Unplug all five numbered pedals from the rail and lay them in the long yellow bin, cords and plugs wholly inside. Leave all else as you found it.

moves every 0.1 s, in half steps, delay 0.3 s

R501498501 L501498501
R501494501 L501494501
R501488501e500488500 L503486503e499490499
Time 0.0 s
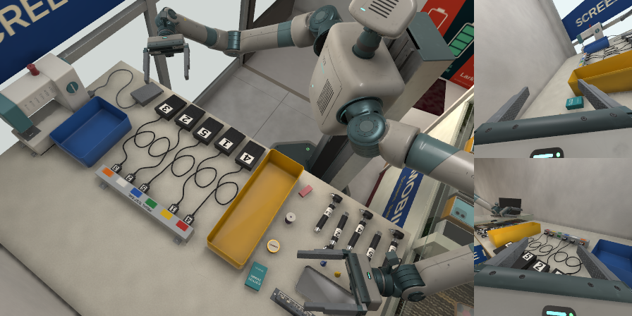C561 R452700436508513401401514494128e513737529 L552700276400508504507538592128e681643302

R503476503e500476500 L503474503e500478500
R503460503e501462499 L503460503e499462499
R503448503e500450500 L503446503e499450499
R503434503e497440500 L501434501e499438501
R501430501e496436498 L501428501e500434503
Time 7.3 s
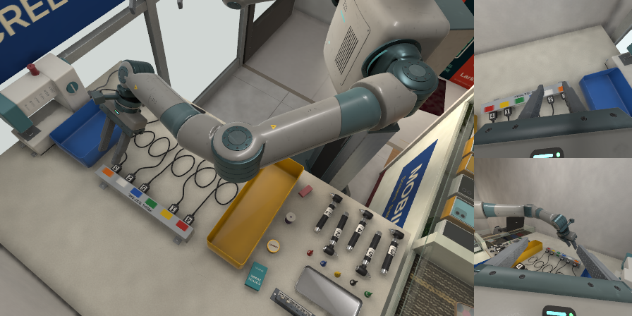C561 R451643451508513401401514494128e513682537 L419699360461583460425496566049e510633328

L505592526507492493500
L504568510
L503540503
hold
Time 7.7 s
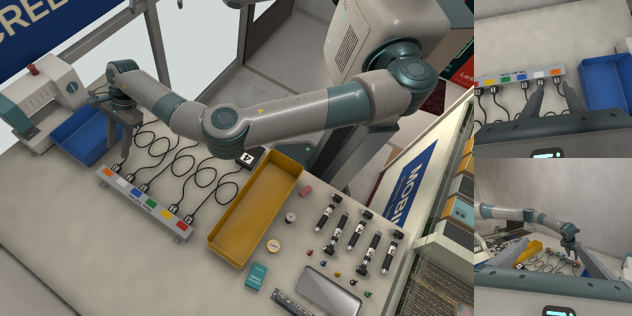C561 R451643451508513401401514494128e513681537 L419715371477591465417500556049e505640345

hold
hold
hold
hold
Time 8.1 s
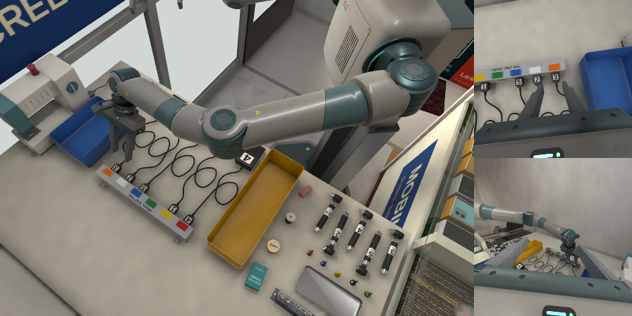C561 R451643451508513401401514494128e513681537 L419722372477591466417500555049e505646348

hold
R504496496 L504496496
R506496495 L506494495
hold
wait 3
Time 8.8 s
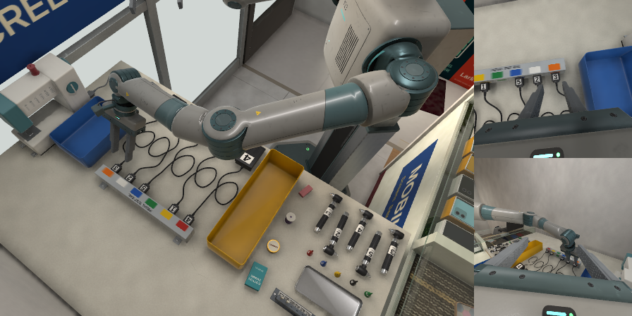C561 R451643451508513401401514494128e513681537 L419722372477591466417500556049e505646347

L499506496
L492516494
L483536488500502500500
L476552484
L474564478
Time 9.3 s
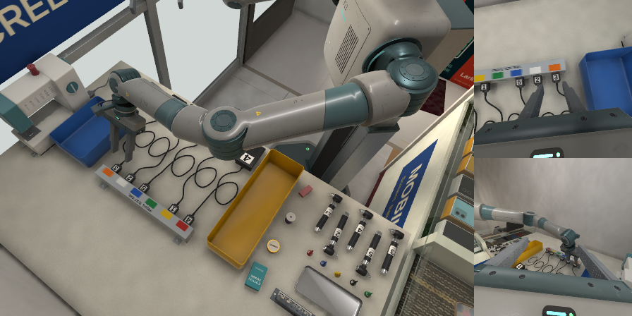C561 R451643450508513401401514493128e513681537 L419722372477591466417500556049e505646347

L477568475
L484558480
L489542483
L496524490
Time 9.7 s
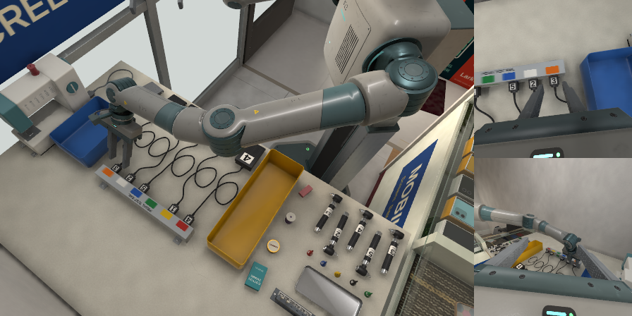C561 R451643450508513401401514494128e513681537 L415730369478591466417501556049e505650352

hold
hold
L504500496500500500460
L504498496501500499460
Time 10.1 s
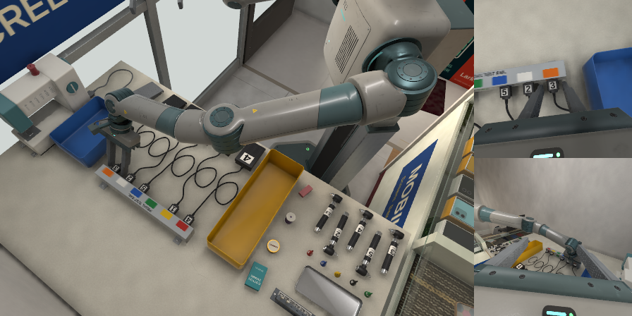C561 R451643450508513401401514494128e513681537 L413737367477591466417500556049e505654356

L504498499501500499460
L506498497500500500490
L506498500500500500490
L511498506500500500490
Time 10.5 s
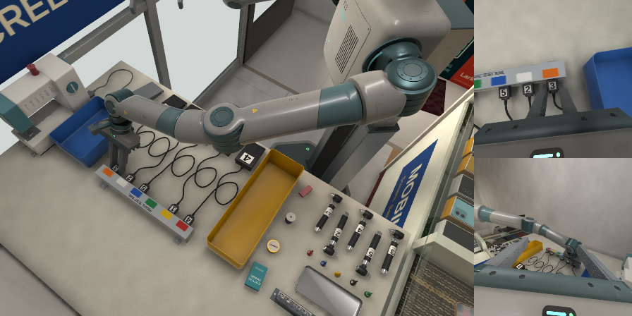C561 R451643451508513401401514494128e513681537 L413737367477591466417500556027e505655357

L516498515
L525500526
L533504538
L537510542
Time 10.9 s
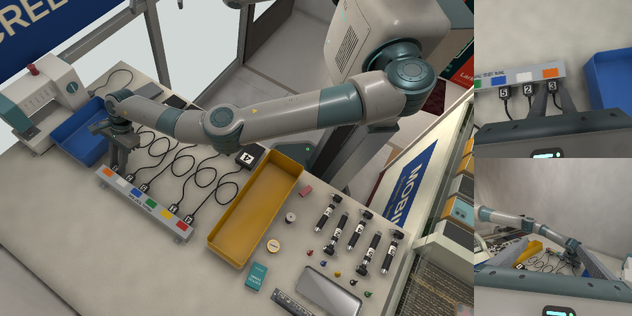C561 R451643450508513401401514493128e513681537 L413737367477591466417500556027e505655356

L533516538503500497520
R503498500 L516512518
hold
R500498494 L504504502
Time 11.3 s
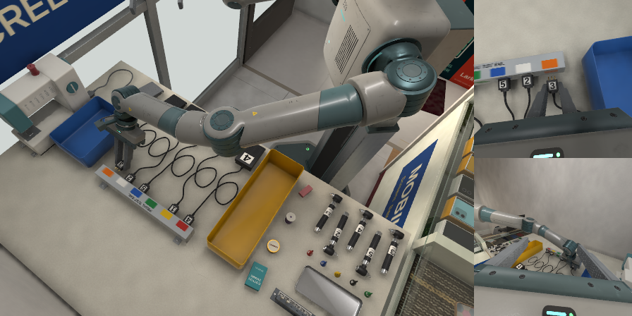C561 R451642450508513401401514494128e513681537 L417738372477591466417500556027e505655355

L504498499
L504486499e497492506
L506468497e494480497
L507442490
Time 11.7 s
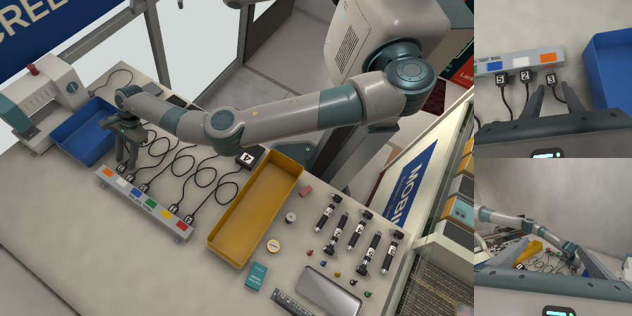C561 R451643450508513401401514494128e513681537 L418740374478591466418501557047e506657356

L518426478
L537434449
L555460421
L552502415501500499500
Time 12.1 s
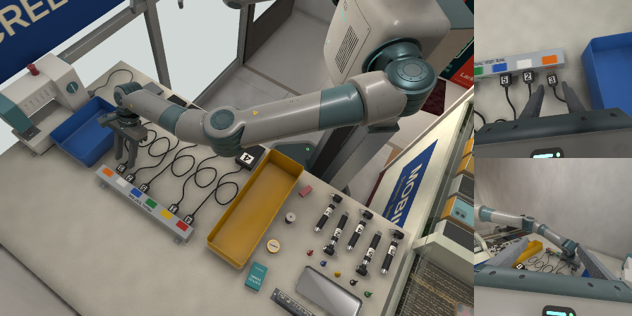C561 R451642451508513401401514493128e513681537 L418735373477591466418500557047e505654354

L538536426
L520550451
L508546471
L503530486
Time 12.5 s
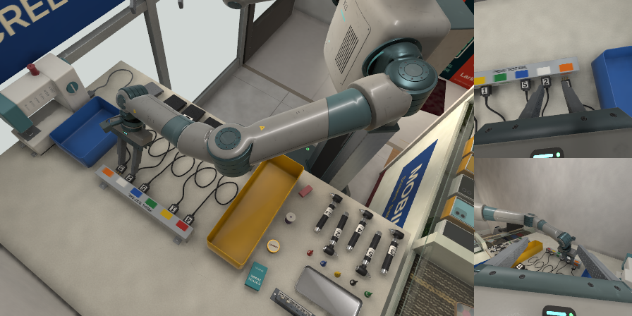C561 R451642450508513401401514493128e513681537 L425730363477591467418500557047e508650338

hold
L503504497
L503500497500500500460
L503500500500500500460
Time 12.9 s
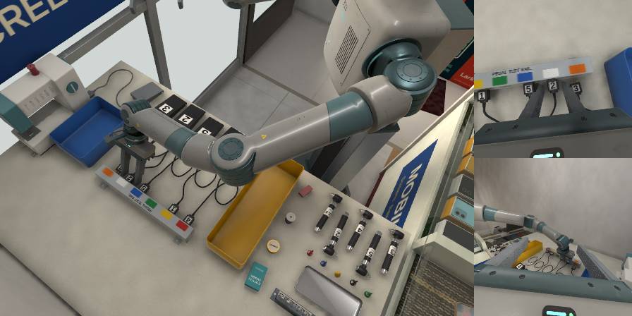C561 R451642451508513401401514494128e513681537 L426737358478592467418500557047e510654334

L503498500500500500460
L504498499500498500490
L504498499500500500490
L510498505500500500490
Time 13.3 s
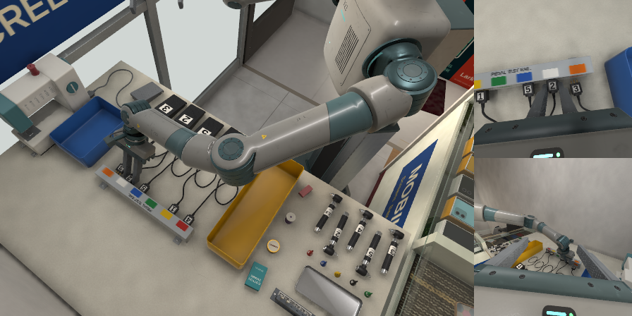C561 R451642450508513401401514494128e513681537 L426737358478592467418500557027e510654335

L516500515
L525502526e495500510
L533506538
R506496500 L535512541503498497500
L533518538504498496520
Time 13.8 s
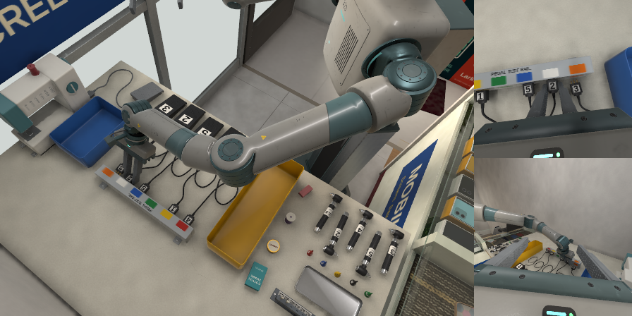C561 R451643450508513401401514493128e513681537 L426737358477591466418500557027e511654334

L515512519
hold
L503504503
R503498497 L503498500
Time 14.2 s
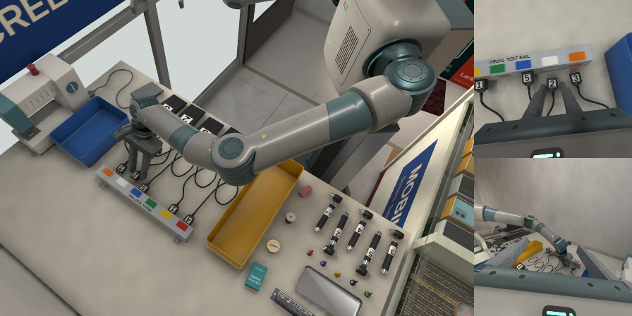C561 R452642451508513401401514494128e513682537 L430739364477591467417500556047e510654335

R504498499 L503486500
L504470499
L509444492
L516426479
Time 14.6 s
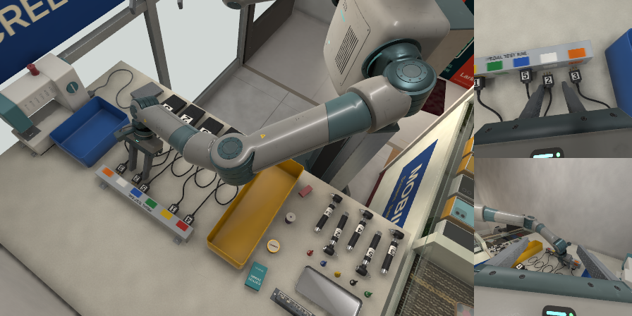C561 R451642450508513401401514493128e513682537 L431740365478592467417500556047e510655336

L536434447501500499500
L552460421
L552502415503500497500
L536534428
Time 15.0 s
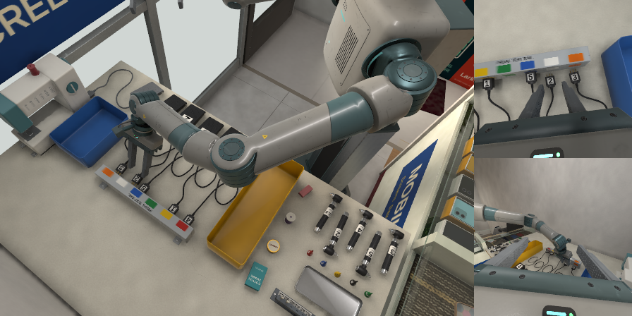C561 R451643451508513401401514493128e513682537 L432732364478592467417500556047e511652333

L520548451
L507546472e507520496
L502530487
L500514494
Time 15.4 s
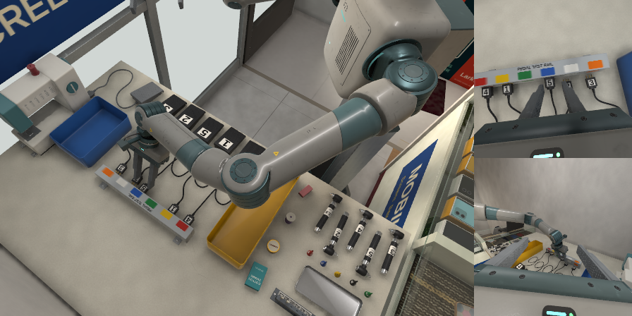C561 R452642450508513401401514494128e513682537 L439732352478592468418500557047e516650320

L503504497
L503500497500500500460
L503500497500500500460
L503498497500500500472
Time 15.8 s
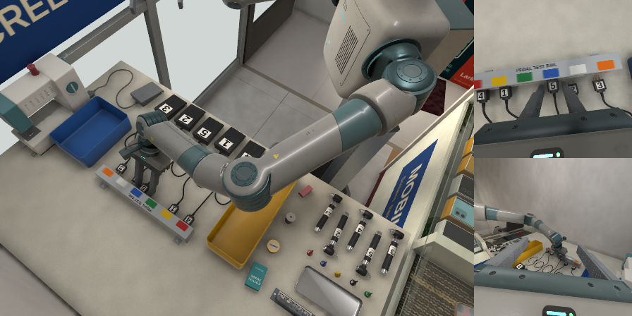C561 R451643450508513401401514494128e513682537 L439737349479592468417500556047e518652319

hold
L504498499
L508498506
L516498515
L525502526
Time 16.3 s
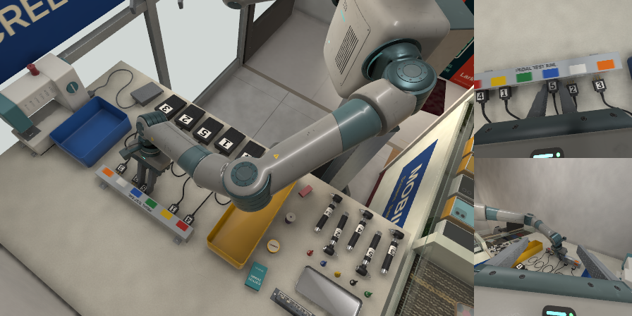C561 R451642451508513401401514494128e513682537 L439737350479593469418500557027e518652319

L533506538
L537512542
R506496503 L534518539503498497520
hold
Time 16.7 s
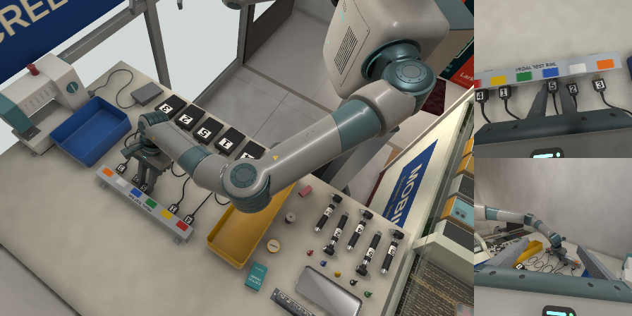C561 R451643450508514401401514493128e513682537 L439737350477592468418500557027e518653318

L507510510
R499500496
R503498497
hold
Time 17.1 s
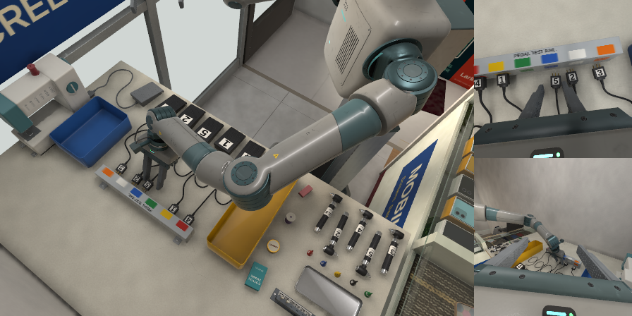C561 R452642451508513401401514494128e513682537 L444739356478592468417500556047e518654320

hold
hold
hold
R501498499
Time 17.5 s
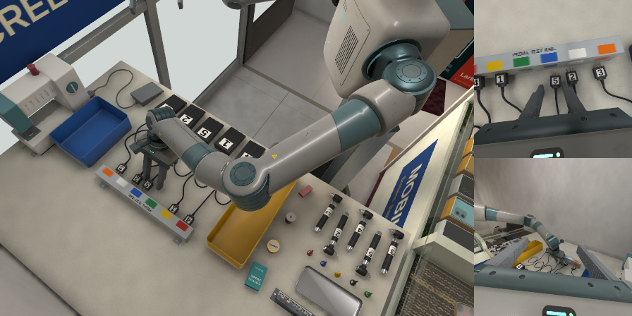C561 R451642450508513401401514493128e513682537 L444740356479592468417500556047e518655320

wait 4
L501498501
hold
hold
L503484500
L503468497
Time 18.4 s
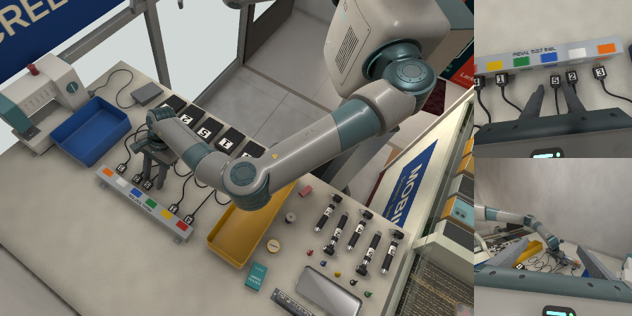C561 R451642450508513401401514494128e513682537 L444740356479592468417500556047e517655320

L512440489
L525424477
L551434449501500499500
L576456423503500497500
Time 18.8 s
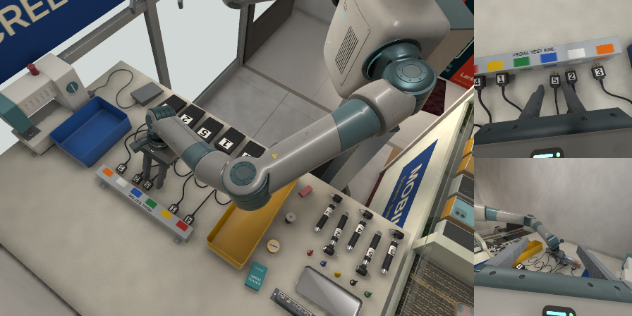C561 R451642450508513401401514494128e513682537 L443738356478592469417500556047e517654320

L595480403504500496500e574480395
L600496396e583484395
L582520407503500497500
L559542426
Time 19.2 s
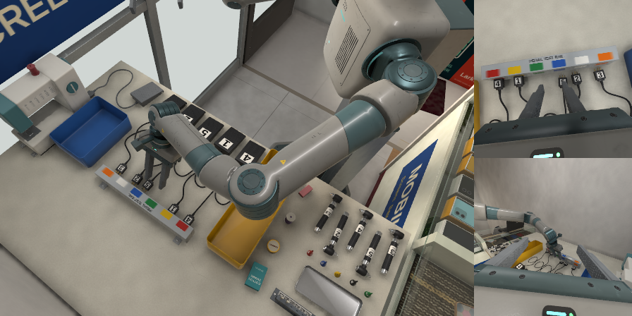C561 R451642451508513401401514493128e513682537 L449729351479593469417500556047e522649311

L533552450
L514550471
L503532486
hold
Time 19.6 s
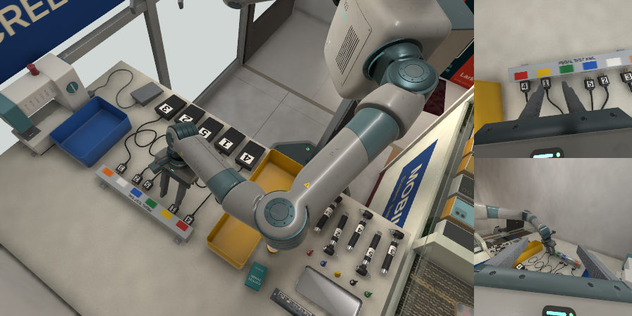C561 R452642450508513401401514494128e513681537 L462730336479593471418499557047e534648296

hold
L503500500500500500460
L503498500500500500460
L503498500500500500460
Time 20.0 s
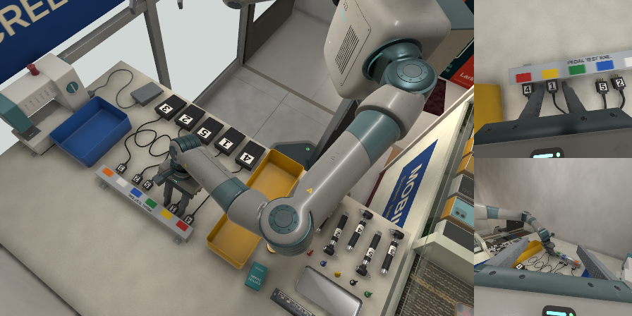C561 R451642450508513401401514494128e513681537 L464737332480594471417500556047e536650295

L501498501500500500490
L501498501500500500490
L508498509500500500490
L514498517
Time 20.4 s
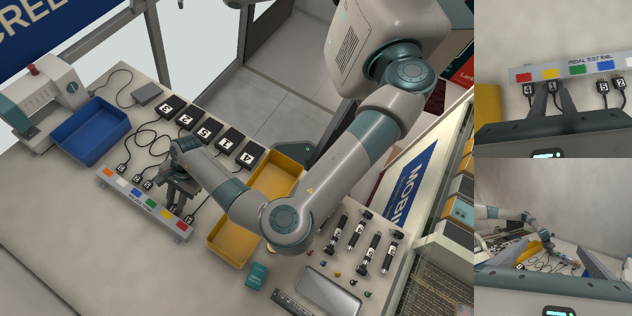C561 R451642450508513401401514494128e513681537 L464737332480594471417500556027e537651295

L522502529
L530506541
L534512545
L527518538503500497520
L513512520
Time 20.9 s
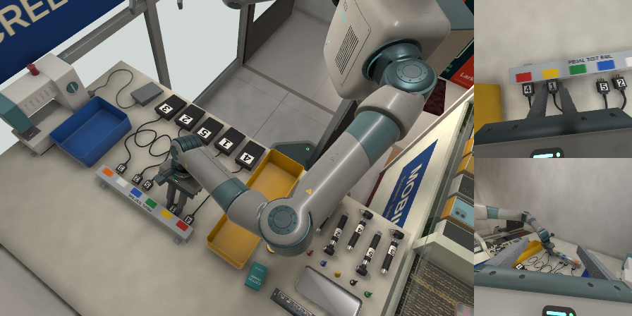C561 R451643450508514401401514494128e513681537 L464737332479593470417500556027e536651295

hold
L504504502
R503498497 L503498500
L503486500
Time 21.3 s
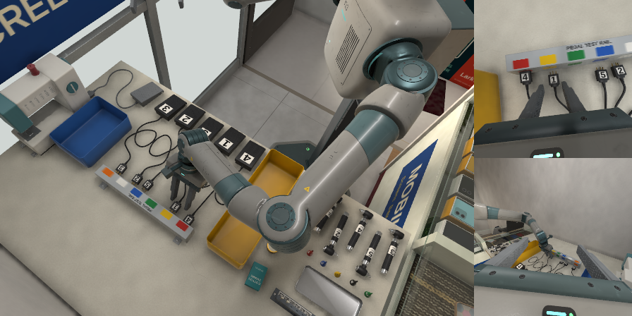C561 R452642451508513401401514494128e513681537 L468739339480594471417500556047e535653296

L504470499
L509444492
L516426479
L536434450501502499500
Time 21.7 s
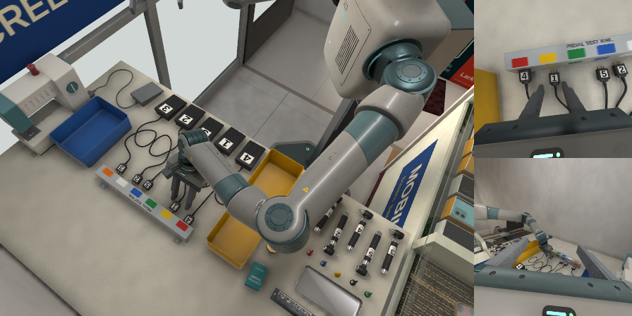C561 R451642450508513401401514493128e513681537 L469740339481594471417500556047e535653296

L554460423
L554502417503500497500
L538534429
L520550451e529512481
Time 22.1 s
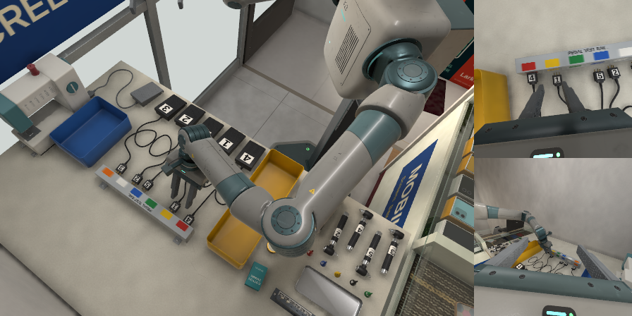C561 R451642450508513401401514493128e513681537 L470731336480594471417500556047e538648293

L507548472
L500530489
L500514494
hold
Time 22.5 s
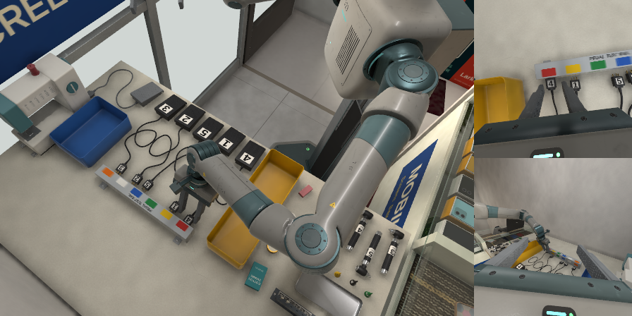C561 R452642450508514401401514494128e513681537 L477733325481594472417500556047e548648285

L503500500501500501460
L503500500500500500460
L501498501500500500460
L503498500500500500490
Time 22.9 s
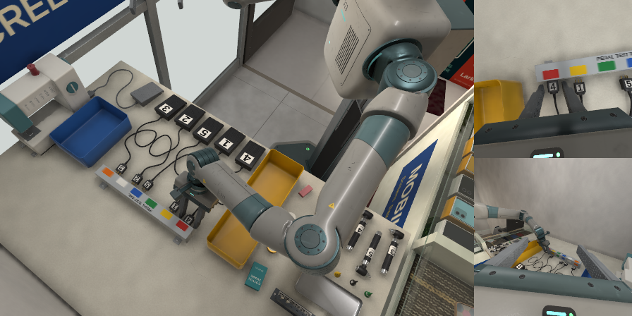C561 R451642450508513401401514493128e513681537 L477737323482594472417501556047e548649285

L504498502500500500490
R503498500 L508498509500500500490
L515498516
L523502528
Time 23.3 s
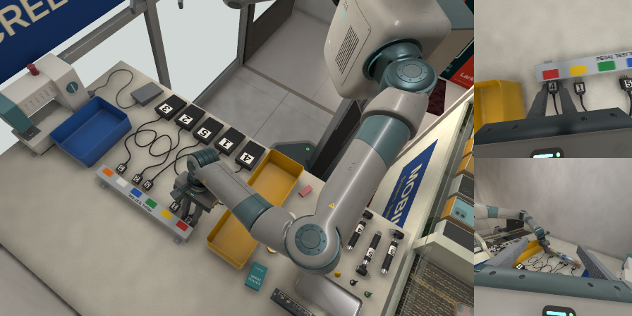C561 R451642450508513401401514494128e513681537 L477737323481594472418500557027e548649285

L531506539
L535512544
L530518538503500497520
R501498501
